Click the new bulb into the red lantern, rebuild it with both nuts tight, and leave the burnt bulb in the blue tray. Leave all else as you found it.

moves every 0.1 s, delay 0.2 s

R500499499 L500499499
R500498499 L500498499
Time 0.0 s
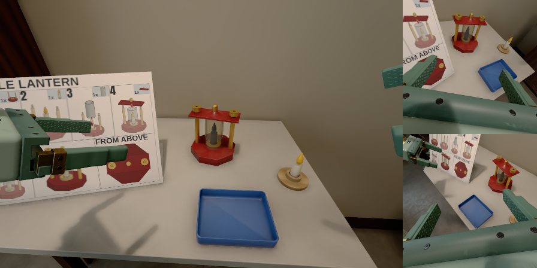C534 R542516287433550554557488581110e626541271 L462541308559545567576497435110e381567257 E493533

R500495499e503495495 L500495499e497491496
R500491498e505491490 L500491499e495484492
R500487497501500500500e505487488 L500486498501500500500e495481490
R500484498e504484488 L500483498e497478490
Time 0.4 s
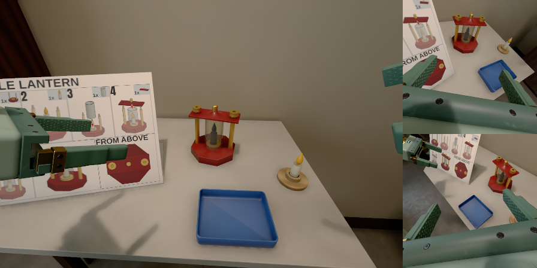C534 R542516287433550554557488581110e627541271 L462541308559545567576497435110e380566257 E493533

R500481499e503481488 L500481498e498475490
R501477498e502478490 L500477498e499473491
R501474498e501476492 L500474499e499471492
R500475499e501477492 L500475499e500473492
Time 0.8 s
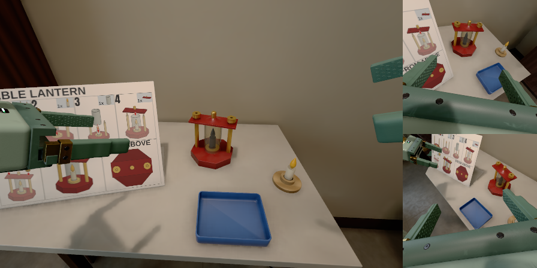C534 R541516291433550554557488581110e628541270 L462540312559545567576497435110e378564257 E493533

R500477500e501479491 L500477499e501475492
R500478499e501479491 L500478499e501476492
R500478499e501479491 L500478500e501476492
R500479500e502480491 L500479499e501477492
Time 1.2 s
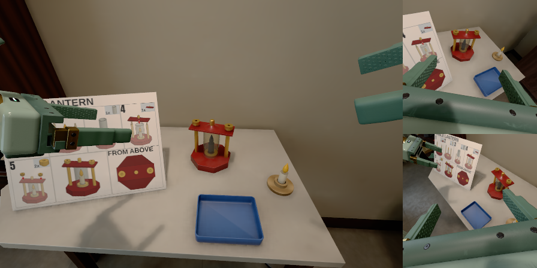C534 R541515296433550554557488582110e627541272 L461539317559545567576497435110e378562259 E493533

R500479500e501479492 L500479499e501477493
R501480499e501481493 L500480499e501479493
R500479499e501480493 L500479500e501478493
R500478499e500478493 L500478500e501477494
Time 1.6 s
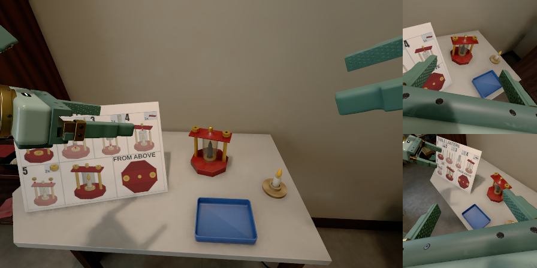C534 R540515300433550554557488581110e627541273 L461539322559545567576497435110e378561260 E493533

R500478500e500480494 L500479499e501478494
R500480500e501481494 L500481500e501479494
R500481500e501481493 L500481500e501479494
R500480500e500480494 L500479499e502478495
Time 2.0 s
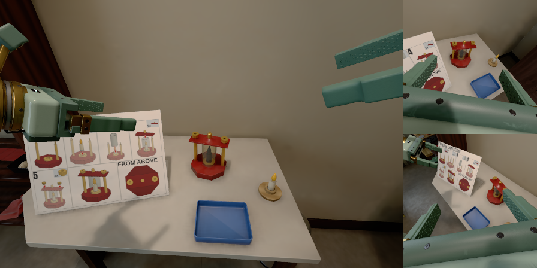C534 R539515305433550554557488582110e627541275 L460540326559545567576497435110e378560262 E493533

R500477500e500479495 L500477499e502477495
R500477499e500478495 L500477500e501476495
R500479499e500480495 L500480500e501478495
R500482500e501481494 L499482500e501480495
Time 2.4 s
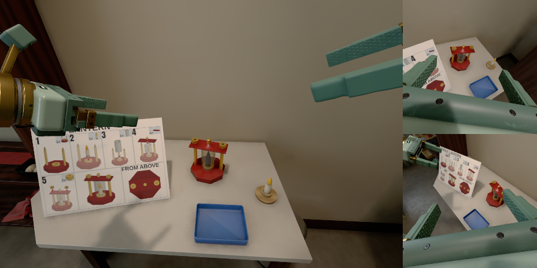C534 R539515309433550554557488581110e626541276 L460540330559545567576497435110e378560263 E493533

R500481500e500481495 L500480500e501479496
R500480500e500481496 L500480499e501479496
R500480500e500481496 L500481499e501479496
R500481500e500481497 L500481500e501480497
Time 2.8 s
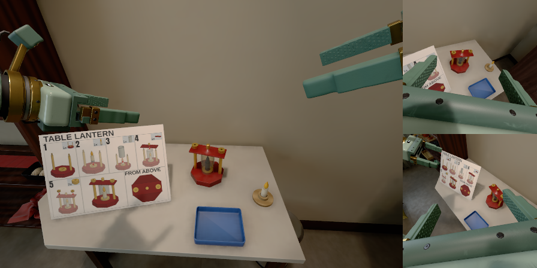C534 R538516312433550554557488581110e626541277 L459540334559545567576497435110e378559265 E493533

R500482500e500483497 L500482500e502481497
R500481500e500481496 L500481500e502480496
R500479500e500479496 L500479500e501477496
R500479499e500479496 L500479500e501477497
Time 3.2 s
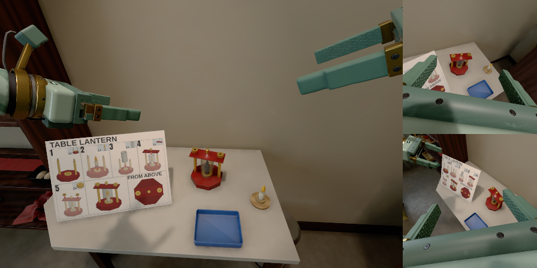C534 R538516315433550554557488582110e625541278 L459541336559545567576497435110e378559266 E493533

R500481500e500480496 L500481500e501479497
R500481501e500480497 L500481500e501479497
R500481500e500481497 L499482500e501479497
R500484499e501483496 L499485499e500481496
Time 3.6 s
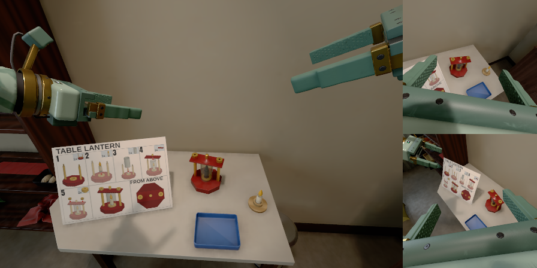C534 R538516318433550554557488581110e625541279 L458541339559545567576497435110e379558267 E493533

R501489500e502486494 L500488499e500484496
R500493500e502490496 L500492500e501489498
R500496500 L500496500499500500500e501494500
L500499500e501499501
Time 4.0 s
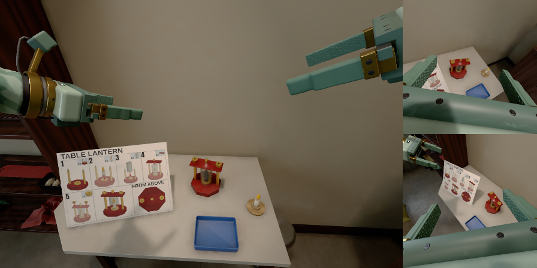C534 R538518320433550554557488581110e625542279 L458543341559545567576497435110e378558267 E493533

Le500499500
hold
hold
hold
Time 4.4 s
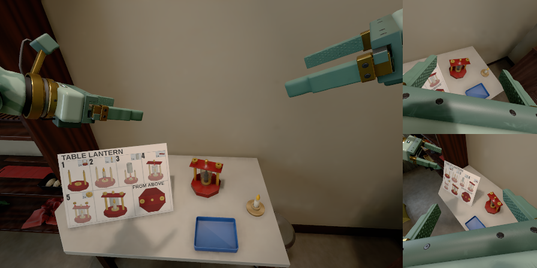C534 R537519320433550554557488581110e626541279 L458543341559545567576496435110e378558267 E493533

B501500496
B505499485
B509498472
R502500502499500500500 B513497461
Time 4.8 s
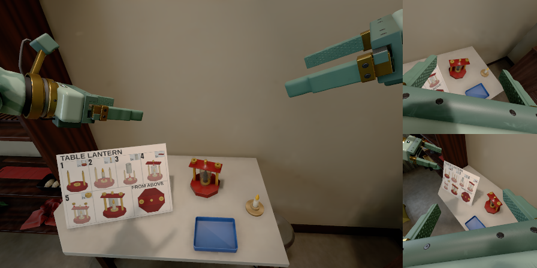C534 R538519320433550554557488581110e626541279 L458543341559545567576496435110e378557266 E493533

B517496450
B520495440
B521494433
B523493428
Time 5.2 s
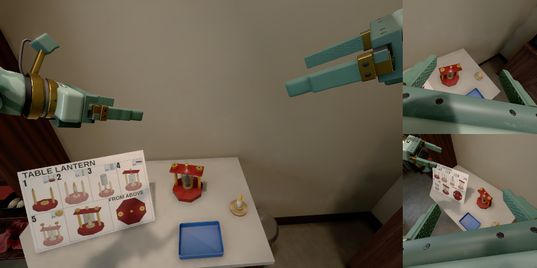C534 R538519320433551554557488582110e624541281 L458543341559545567576496435110e377557263 E493533

B524493425
B524493427
B523494430
B521495435
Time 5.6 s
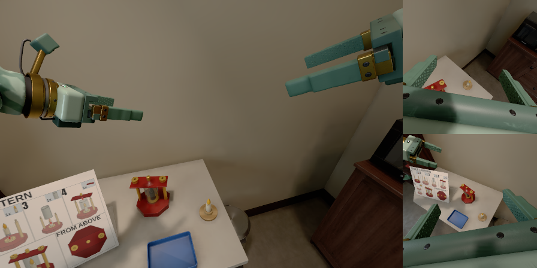C534 R538519320433551554557488582110e624541281 L458543341559545567576496435110e377557262 E493533

R499499498 B519495442
B516495450
B513497461
B509498474
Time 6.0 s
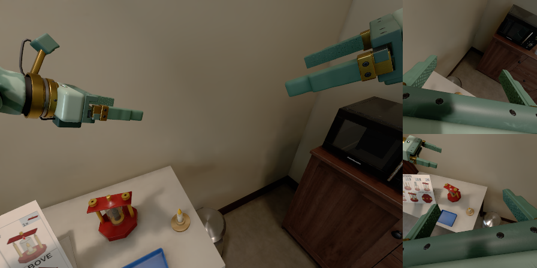C534 R537519320433551554557488582110e624541280 L458543341559545567576496435110e377557263 E493533

B504499488
hold
hold
hold
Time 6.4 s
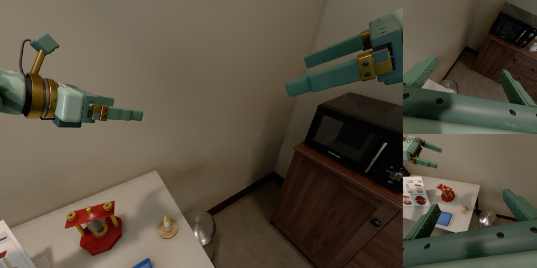C534 R537519320433551554557489582110e625541279 L458543341559545567576496435110e378557266 E493533

hold
hold
hold
hold
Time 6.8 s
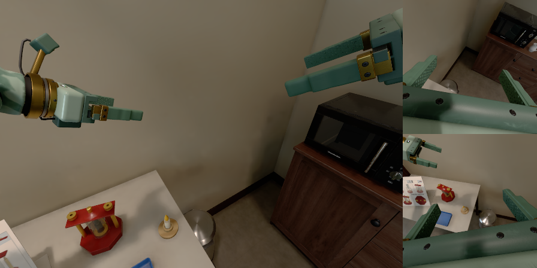C534 R537519320433551554557488582110e625541279 L458543341559545567576496435110e378557266 E493533

E512505
E537517
E571533
E601547
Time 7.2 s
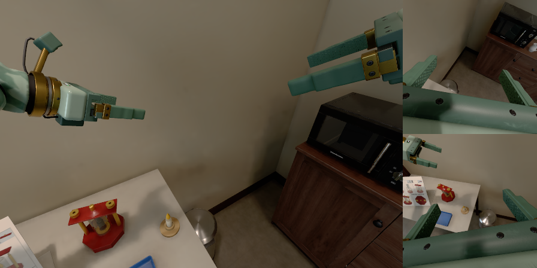C535 R540518319434551556559488580110e627541276 L461543342561545565574496433110e379557270 E494534

E619554
E619554
E602547
E570532
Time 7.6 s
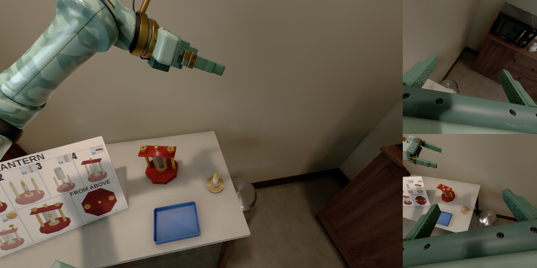C546 R574514296463551578587488549110e636536221 L512539350582545534540496409110e408553318 E519545

hold
hold
hold
hold
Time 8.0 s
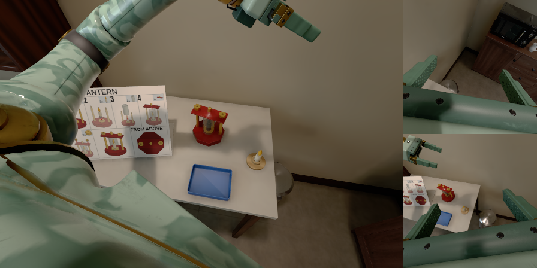C554 R591511274488551585597488521110e627534184 L547536343589545509512496401110e438550343 E536553

hold
hold
L499501500500500501460
L497511505502498504460
L494522510505495508460
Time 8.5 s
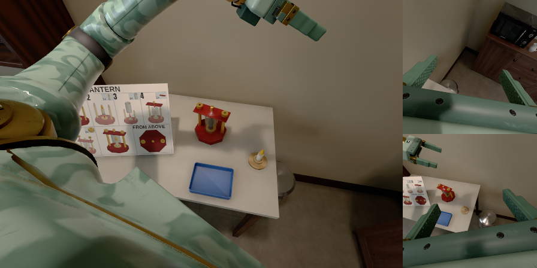C554 R591511273488551585597488520110e627534183 L548536343589545508511496401108e439550344 E537553

L491531513506494512474
L489536515506494515500
L489539516506494516500
L489539516505494517500
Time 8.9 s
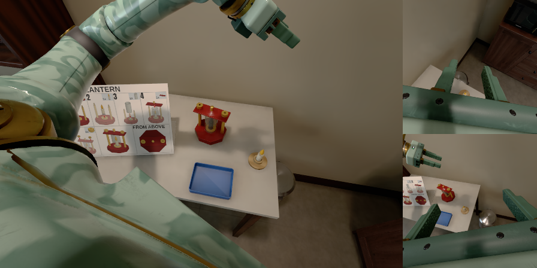C554 R591511273488551585597488520110e627534183 L545547348581557517517505402044e438550344 E537553

L488539517504494517500
L488540517502494517500
L487541516501495517500
L486542515499495517500
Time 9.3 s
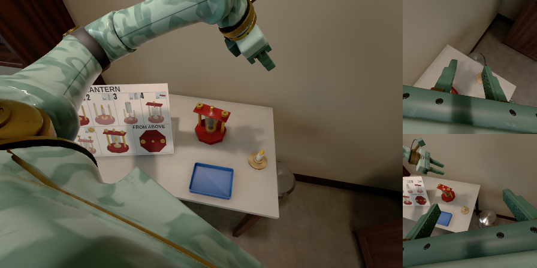C554 R591511273488551585597488520110e627534183 L540565355562573528523517404044e439550344 E537553

L486543515498495518500
L487543516496496518500
L486543516494497517500
L486543514493497515500
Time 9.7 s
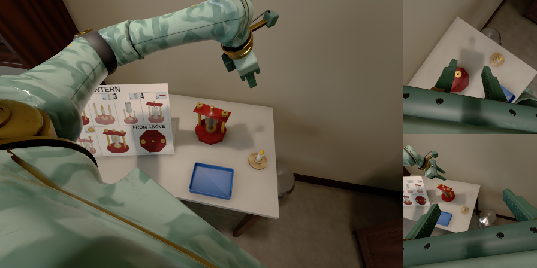C554 R591511273488551585597488520110e627534183 L535584362539587530524521405044e443552344 E537553

L486544514492497515500
L486545515490497514500
L487545514488498512500
L487543513488498511500
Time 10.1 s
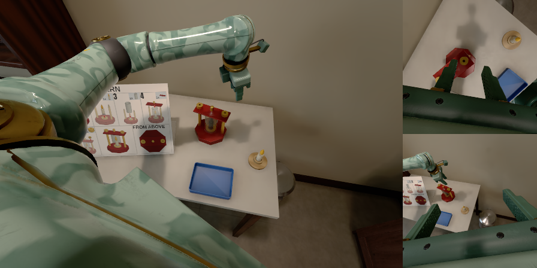C554 R591511273488551585597488520110e627534183 L529604369516597519524515404044e449555344 E537553

L489534510490498508500
L493523506492499504500
L497511503
L499503501
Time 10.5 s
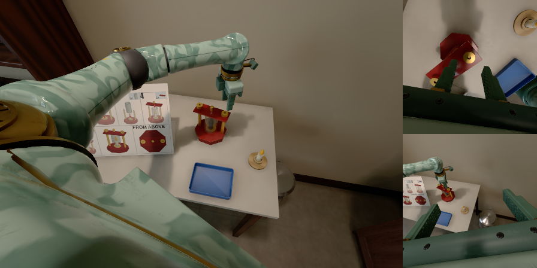C554 R591511273488551585597488520110e627534183 L523621374501600502526502403044e457560342 E537553

L499500500500500500500
hold
hold
hold
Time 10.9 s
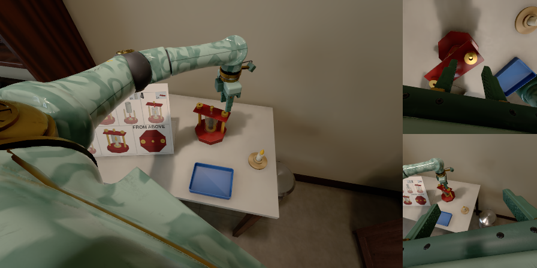C554 R591511273488551586597488520110e627534183 L523623375500600500526499403044e459561342 E537553

hold
L501499500
hold
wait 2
L499506499
